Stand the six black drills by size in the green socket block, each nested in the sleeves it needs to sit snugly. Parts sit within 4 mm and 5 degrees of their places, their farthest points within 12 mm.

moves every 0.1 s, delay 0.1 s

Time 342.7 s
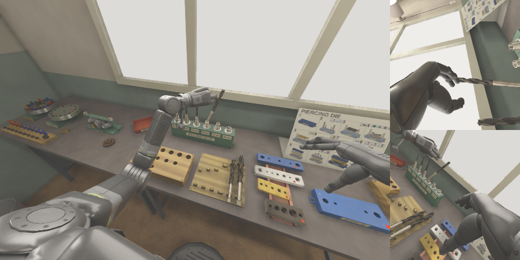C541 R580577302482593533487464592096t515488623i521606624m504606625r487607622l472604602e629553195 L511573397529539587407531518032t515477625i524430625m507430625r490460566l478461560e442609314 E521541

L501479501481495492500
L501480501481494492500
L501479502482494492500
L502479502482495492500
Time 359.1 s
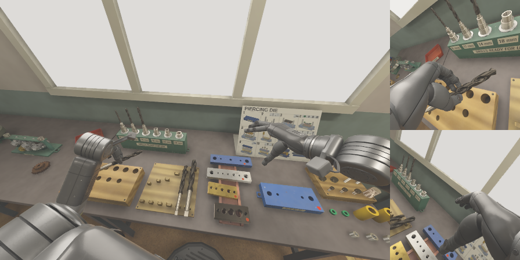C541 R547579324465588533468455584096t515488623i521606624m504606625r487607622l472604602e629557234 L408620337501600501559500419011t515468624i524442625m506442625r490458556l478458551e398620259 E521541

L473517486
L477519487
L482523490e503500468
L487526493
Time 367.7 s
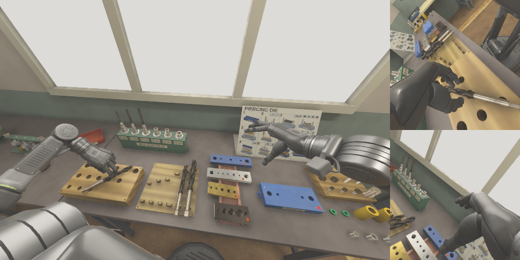C541 R547579324465588533468455584096t515488623i521606624m504606625r487607622l472604602e629557234 L397632331500600500405500530029t515475625i524432625m506431625r490460566l479461560e371585267 E521541

L500499500500520500500e496481518
L501500500500521500500e494473516
L501500499500521500500
L502500499500520500500
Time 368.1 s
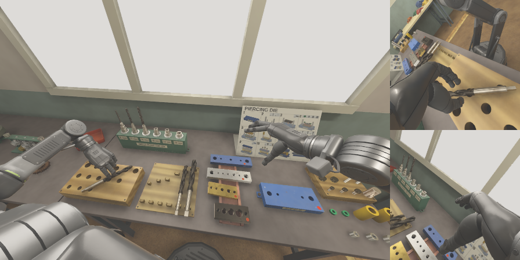C541 R547579324465588533468455584096t515488623i521606624m504606625r487607622l472604602e629557234 L397632331500600500418500557029t515475625i524432625m506431625r490460566l479461560e370576273 E521541

L501499500500519500500
L501499500500517500500
L501499500500515500500
L501500499500512500500
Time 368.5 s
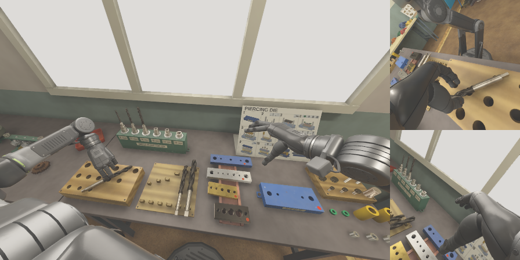C541 R547579324465588533468455584096t515488623i521606624m504606625r487607622l472604602e629557234 L397632331500600500433500575029t515475625i524432625m506431625r490460566l479461560e370571279 E521541

L501500499500509500500e500488507
hold
hold
hold
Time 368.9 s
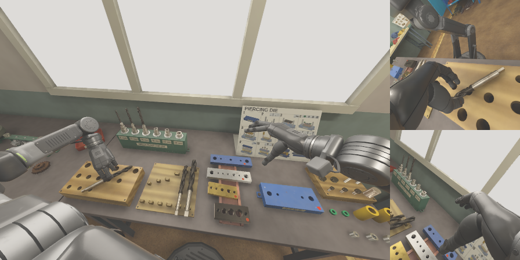C541 R547579324465588533468455584096t515488623i521606624m504606625r487607622l472604602e629557234 L397633331500600500440500580029t515475625i524432625m506431625r490460566l479461560e370568281 E521541

L500503499
L500508499
L501511499500501501500
L501512499
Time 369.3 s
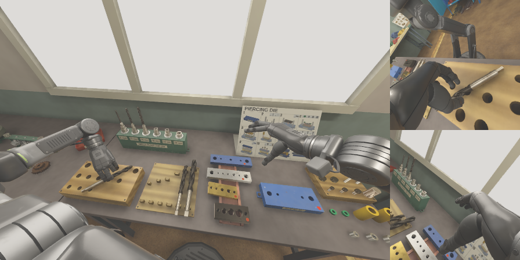C541 R547579324465588533468455584096t515488623i521606624m504606625r487607622l472604602e629557234 L397636330500600500440500580029t515475625i524432625m506431625r490460566l479461560e370568281 E521541

L501512499500500500500
L501510500
L501505500
hold
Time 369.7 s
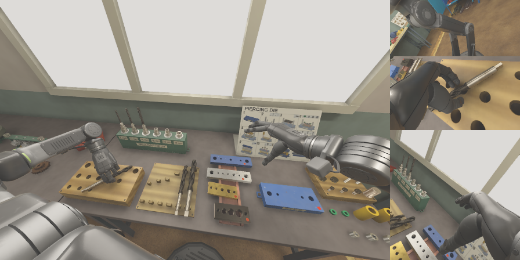C541 R547579324465588533468455584096t515488623i521606624m504606625r487607622l472604602e629557234 L397640330500600500440500580029t515475625i524432625m506431625r490460566l479461560e371568283 E521541

hold
Lt500496500i500503500m500503500
Lt500494500i500505500m500505500
Li500505500
Lt500493499i500505500m500505500
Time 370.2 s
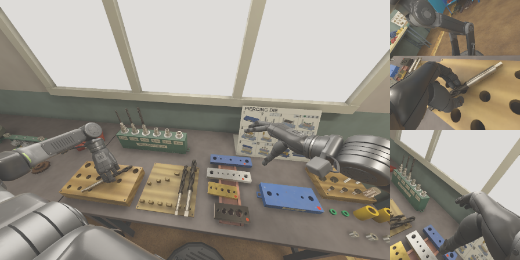C541 R547579324465588533468455584096t515488623i521606624m504606625r487607622l472604602e629557234 L397640331500600500440500580022t515473625i524436625m506435625r490460566l479461560e370568283 E521541

Lt500493499i500505500m500505500
Li500505500m500505500
Lt500495500i500501500m500500499
Lt500496499i499503499m500502499
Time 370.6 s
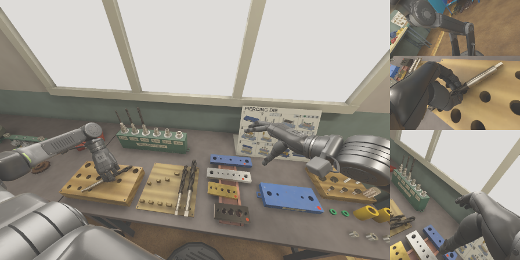C541 R547579324465588533468455584096t515488623i521606624m504606625r487607622l472604602e629557234 L397640330500600500440500580014t515468625i524439626m506438625r490460566l479461560e370568283 E521541

Lt501487496i499506498m499506498r500499498l500500498
Lt502480492i498511496m499510496r500500497l501500497
Lt502479491i498512495m499511495
Lt502478492i498513496m500512495r500500497l501499497
Lr500500497
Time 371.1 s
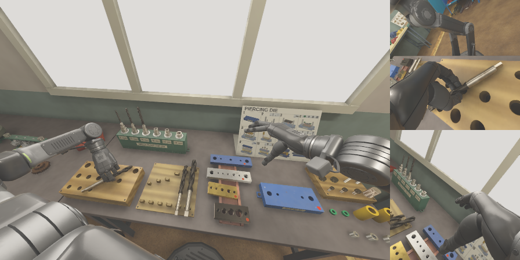C541 R547579324465588533468455584096t515488623i521606624m504606625r487607622l472604602e629557234 L397640330500600500440500580011t515466624i523440625m506440625r490460563l479461557e370568283 E521541

Ll500500498
Lr500500497l500500498
hold
Li498511496r500499497l500499498
hold
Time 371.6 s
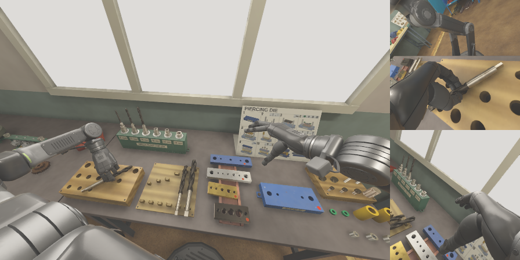C541 R547579324465588533468455584096t515488623i521606624m504606625r487607622l472604602e629557234 L397640330500600500440500580011t515467624i524441626m507440625r490459558l479460553e370568283 E521541

hold
L500494500r500499498l500499498
L501488500
L502480500503499499500
L502473499505498497500r499498499
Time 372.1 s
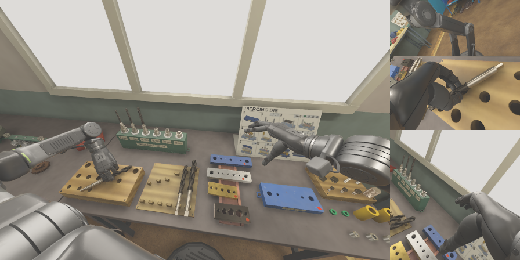C541 R547579324465588533468456584096t515488623i521606624m504606625r487607622l472604602e629557233 L397637330500600500440500580011t515467624i524441626m507440625r490458556l478459551e370569280 E521541

L502467498507497496500
L503464500509496495500e497513478
L505465502511495494500e497508481
L509467505512495493500e499509484
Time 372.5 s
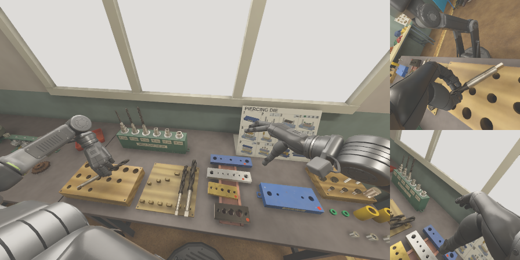C541 R548579324465588533468455584096t515488623i521606624m504606625r487607622l472604602e629557233 L398625331506599511436495577011t515467624i524441626m507440625r490457556l478459551e369574272 E521541

L514468509513494492500e501512487
L519470512515494491500e502513489
L522473513516493490500
L523476514516493490500
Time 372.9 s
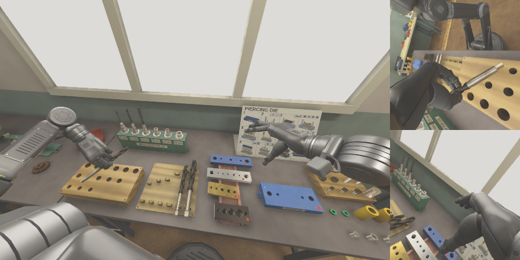C541 R547579324465588533468455584096t515488623i521606624m504606625r487607622l472604602e629557233 L404613335516594531429489570011t515467624i524441626m507440625r490457556l478459551e370580267 E521541

L523477515516493490500
L523478514516493490500
L523479514517493490500
L522480514517493490500
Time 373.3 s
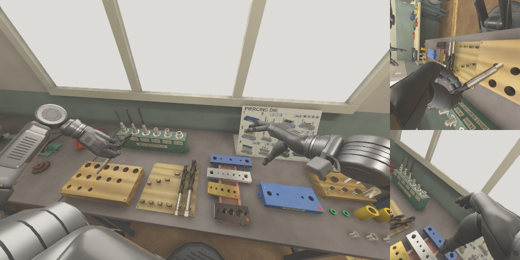C541 R547579324465588533468455584096t515488623i521606624m504606625r487607622l472604602e629557234 L413604342524582552421485559011t515467624i524441626m507440625r490457556l478459551e372587264 E521541

L522480515517493490500
L522481516517493490500e513524497
L522482517516493490500
L522482518517493490500
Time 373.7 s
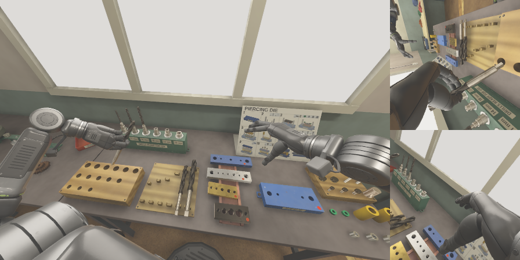C541 R547579324465588533468455584096t515488623i521606624m504606625r487607622l472604602e629557234 L422597349527564572413484547011t515467624i524440626m507440625r490457556l478459551e377596263 E521541

L522483519517493490500
L521484521517493490500
L521484524516493490500
L521485527517493490500
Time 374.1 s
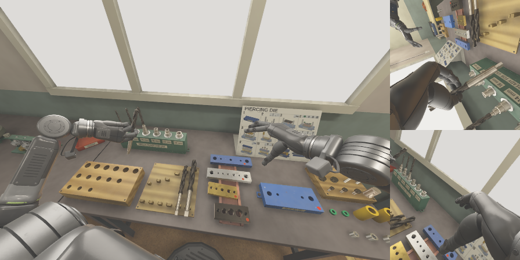C541 R547579324465588533468455584096t515488623i521606624m504606625r487607622l472604602e629557234 L430590358527542587407487535011t515467624i524440626m507440625r490457556l478459551e382604264 E521541

L520487530517493490500
L519490533517493490500e519518513
L516493539516493491500
L513497542515493491500
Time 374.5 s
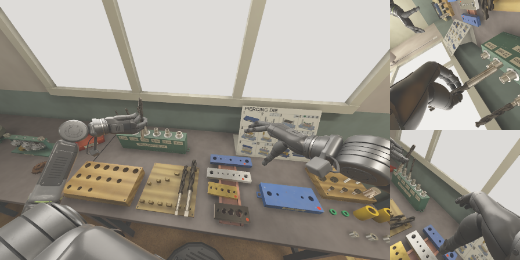C541 R547579324465588533468455584096t515488623i521606624m504606625r487607622l472604602e629557234 L437584371522517596403494523011t515467624i524440626m507440625r490457556l478459551e390611269 E521541

L510501540512495493500
L507504533509497495500
L504506523
L503507514
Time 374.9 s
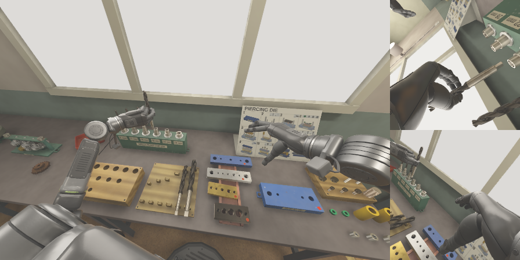C541 R547579324465588533468456584096t515488623i521606624m504606625r487607622l472604602e629557233 L440585386517501599401500517011t516467624i524440626m507440625r490457556l478459551e398616277 E521541

L501504506
hold
hold
hold
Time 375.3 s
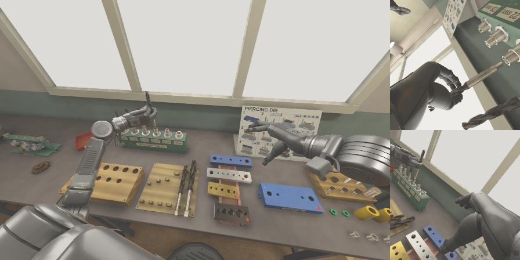C541 R547579324465588533468455584096t515488623i521606624m504606625r487607622l472604602e629557233 L441587389517500599401500517011t516467624i524440626m507440625r490457556l478459551e399617278 E521541

hold
hold
L500498498
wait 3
L501501498501499500500
L501505498
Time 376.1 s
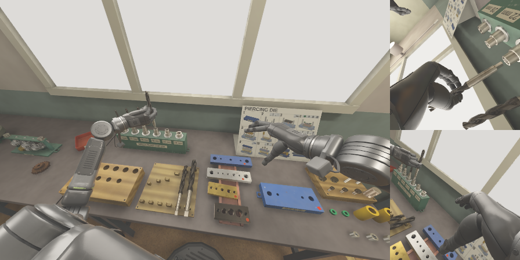C541 R547579324465588533468455584096t515488623i521606624m504606625r487607622l472604602e629557233 L440587389517500599401500517011t516467624i524440626m507440625r490457556l478459551e399617278 E521541

L501507498
L501506499
hold
hold
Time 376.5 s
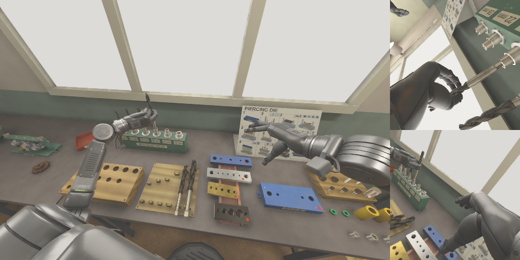C541 R547579324465588533468455584096t515488623i521606624m504606625r487607622l472604602e629557234 L440589389516499599401500516011t515467624i524440626m507440625r490457556l478459551e401618276 E521541

hold
hold
L500502500t503474489i498513495m498513494
L500504500t503473488i498514494
Lt504472488
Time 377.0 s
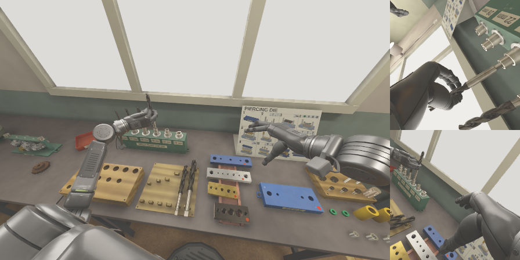C541 R547579324465588533468455584096t515488623i521606624m504606625r487607622l472604602e629557234 L440590389516499599401500516011t515466624i524441626m506440625r490457556l478459551e401618277 E521541

hold
hold
L500506500
L500509500
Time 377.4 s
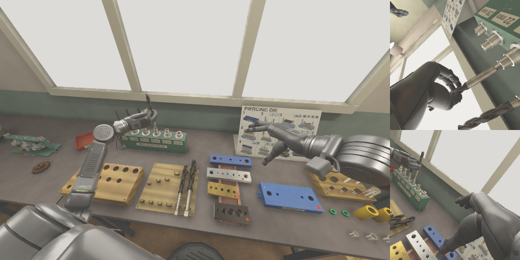C541 R547579324465588533468455584096t515488623i521606624m504606625r487607622l472604602e629557234 L440590389516499599401500516011t514466624i524441625m505440625r490457556l478459551e401619277 E521541

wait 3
L500506501
hold
L500504501
L500501501
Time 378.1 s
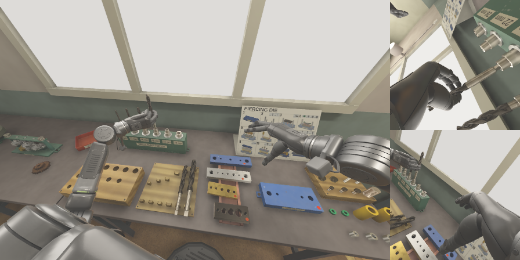C541 R547579324465587533468455584096t515488623i521606624m504606625r487607622l472604602e629557234 L440591389516499599401500516011t513466624i524441625m505440625r490457556l478459551e402619276 E521541

L500500501
L500500500
L500500500
hold
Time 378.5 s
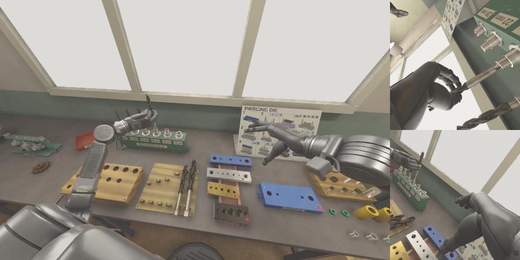C541 R547579324465588533468455584096t515488623i521606624m504606625r487607622l472604602e629557234 L440591389516499599401500516011t514466624i525441625m505440625r490457556l478459551e401619276 E521541

Lt506473488i497515494
hold
L499500500
Lt504479492i497511496m500510495
Lt501493498i499504499m500504499
Lt500501500i500499500m500499500
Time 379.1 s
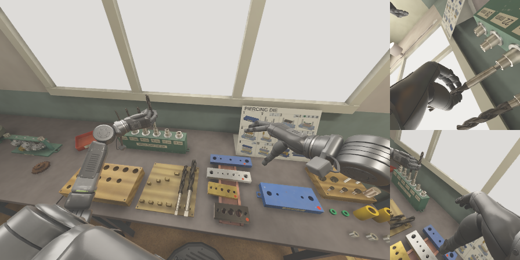C541 R547579324465588533468455584096t515488623i521606624m504606625r487607622l472604602e629557234 L440591389516500599401500516011t514467624i524440625m505440625r490457556l478459551e401619276 E521541

Lt500501500
Lt500501500i500498500m500498500
Lt500501500i500498500m500498500
Lt501505500i500494500m500494500r500501501l500501501
Lt501510500i500490500m501490500r500501502l501502503
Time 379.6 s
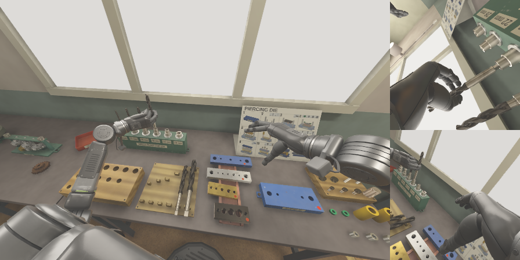C541 R547579324465588533468455584096t515488623i521606624m504606625r487607622l472604602e629557234 L440591389516500599401500516017t514469624i525437626m505437626r490457556l478459551e401619276 E521541

Lr500502506l501502505
Lt500505500i499495500r500501504
Lr500503504
Lr500501505l500500502
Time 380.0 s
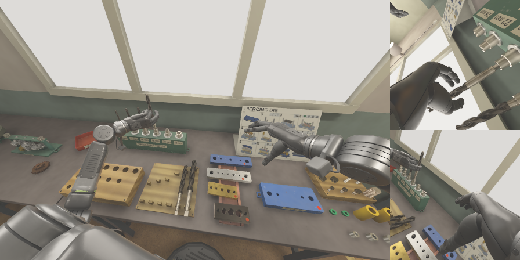C541 R547579324465588533468455584096t515488623i521606624m504606625r487607622l472604602e629557234 L440591389516500599401500516035t515478624i524428626m506428626r490459561l479461556e401619276 E521541

hold
Ll500500502
hold
Lr500500501l501500502
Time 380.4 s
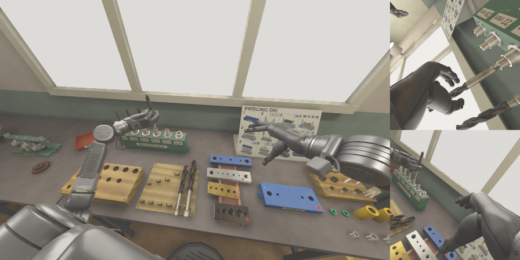C541 R547579324465588533468455584096t515488623i521606624m504606625r487607622l472604602e629557234 L440591389516500599401500516035t515478624i524428626m506428626r490460566l479461559e401619276 E521541

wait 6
L500499494
L499498487500499500500
L497494476499499499500
L496487470498499498500
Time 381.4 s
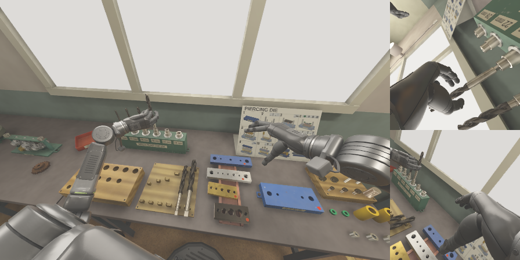C541 R547579324465588533468455584096t515488623i521606624m504606625r487607622l472604602e629557233 L440591385515500599401500515035t515478624i524428626m506428626r490460566l479461559e400619272 E521541

L497478475494497495500
L499472486489495491500
L501471495486495489500
L502473498485494488500
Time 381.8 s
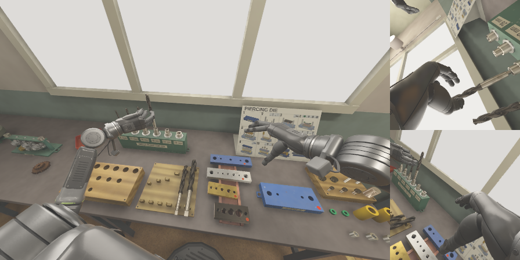C541 R547579324465588533468455584096t515488623i521606624m504606625r487607622l472604602e629557234 L438582378511509599401510510035t515478624i524428626m506428626r490460566l479461559e394615270 E521541

L502474498485494487500
L501475498486494487500
L501476499486494488500
L501477499485494488500
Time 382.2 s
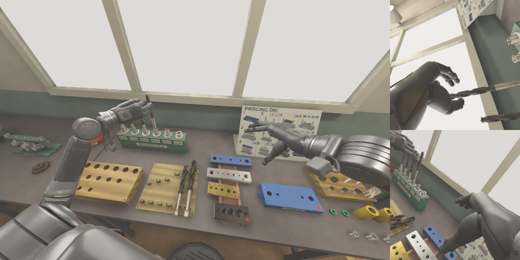C541 R547579324465588533468455584096t515488623i521606624m504606625r487607622l472604602e629557234 L438573377506528596404527498035t515478624i524428626m506428626r490460566l479461559e390610275 E521541

L502478500485494488500
L502478501486494487500
L503479501486494487500
L502479502486494488500
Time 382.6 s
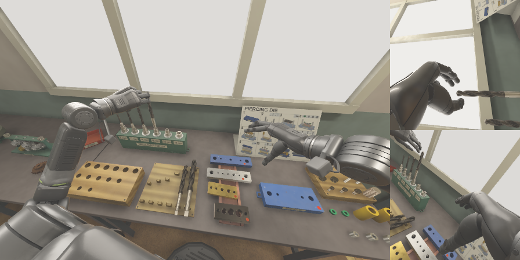C541 R547579324465588533468455584096t515488623i521606624m504606625r487607622l472604602e629557234 L439565377504545589410541484035t515478624i524428626m506428626r490460566l479461559e388603283 E521541

L503478503485495488500
L503479504485495488500
L504480506485494488500
L505481508486494488500
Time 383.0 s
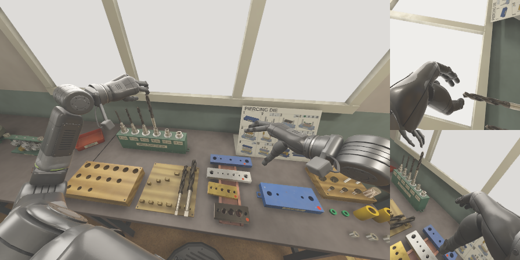C541 R547579324465588533468455584096t515488623i521606624m504606625r487607622l472604602e629557234 L440558378507562578420550468035t515478624i524428626m506428626r490460566l479461559e385593292 E521541

L507484511486494488500
L508488514486494488500
L509492517486494488500
L509496519486494488500
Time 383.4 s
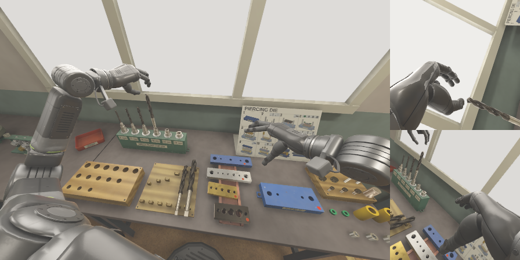C541 R547579324465588533468455584096t515488623i521606624m504606625r487607622l472604602e629557234 L442553382512575565432554450035t515478624i524428626m506428626r490460566l479461559e384582299 E521541

L510498520486494488500
L511498521486494488500
L511498521487495488500
L511498520489495490500
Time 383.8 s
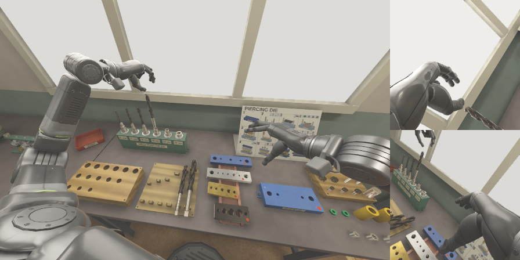C541 R547579324465588533468455584096t515488623i521606624m504606625r487607622l472604602e629557234 L446553390521584550445552435035t515478624i524428626m506428626r490460566l479461559e389578308 E521541

L509499516492496493500
L507498510495498496500
L503498504498499498500
hold
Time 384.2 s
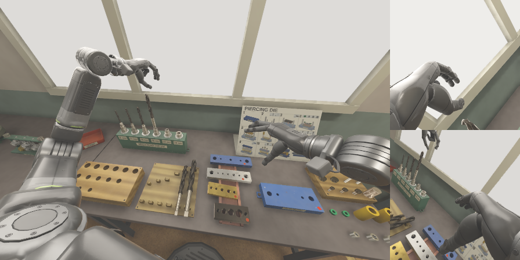C541 R547579324465588533468456584096t515488623i521606624m504606625r487607622l472604602e629557233 L450553396526587542453549427035t515478624i524428626m506428626r490460566l479461559e394578313 E521541

L500498498
hold
hold
hold
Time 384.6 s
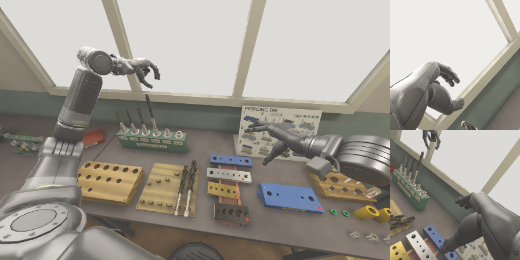C541 R547579324465588533468456584096t515488623i521606624m504606625r487607622l472604602e629557233 L450553396526587542453550427035t515478624i524428626m506428626r490460566l479461559e394578313 E521541

hold
L500498498
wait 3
Lt505498501i500496500
Lt529484498i502477499m501488502r500500505l500500502
Lt548464485i502455492m500465503r498491535l500501513
Lt547446468i503439476m499437490r494448554l492480540
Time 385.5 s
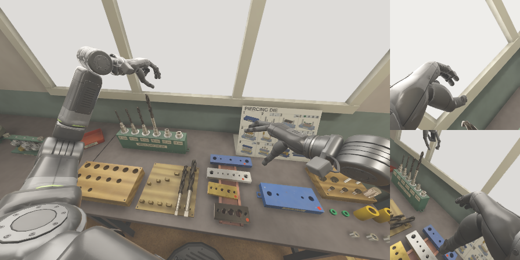C541 R547579324465588533468456584096t515488623i521606624m504606625r487607622l472604602e629557233 L450553396526587542453550427039t542465623i525406625m506414629r490461576l479462563e394578313 E521541

Lt521438456i501453474m498439481r492404531l483437538
Lt494448460m498456475r492405497l478422514
Lt484469477i500492491r499442476l486440491
Lt490488491i500496496m500491490l497475486
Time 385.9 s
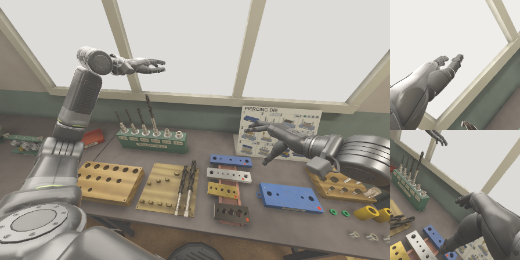C541 R547579324465588533468456584096t515488623i521606624m504606625r487607622l472604602e629557233 L450553396526587542453550427029t561399575i526359599m504351606r481360603l459388595e394578313 E521541

Lt495497499i500497497l502491493
L500502498t498500501m500498498l501494494
L500509498t498500501
L500521498
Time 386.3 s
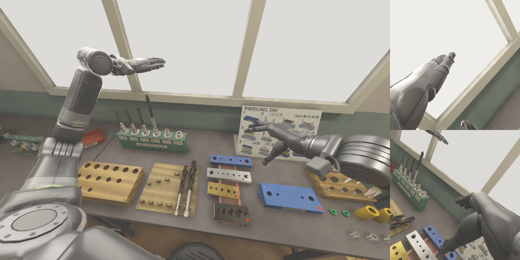C541 R547579324465588533468455584096t515488623i521606624m504606625r487607622l472604602e629557233 L450554396526587542453550427029t556396574i527356597m504347602r483356598l460378586e394579312 E521541

L500536498
L500547498
L500552498
L500546498
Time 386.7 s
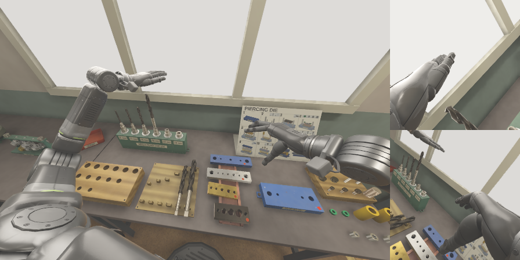C541 R547579324465588533468455584096t515488623i521606624m504606625r487607622l472604602e629557233 L449572396527587542454550427030t556396574i527356597m504347602r483355598l460378586e391587305 E521541

L501535498
L501524499
L501518499
L500518500
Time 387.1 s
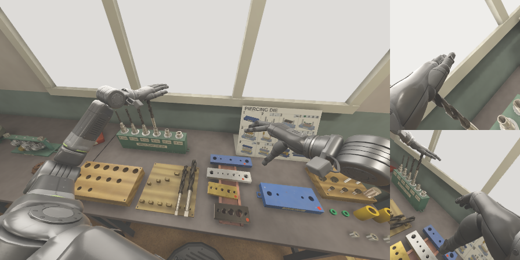C541 R547579324465588533468455584096t515488623i521606624m504606625r487607622l472604602e629557233 L449584396527587542454550427030t556396574i527356597m504347602r483355598l460378586e390592300 E521541

L500521501
L500531502
L501539503
L501543503
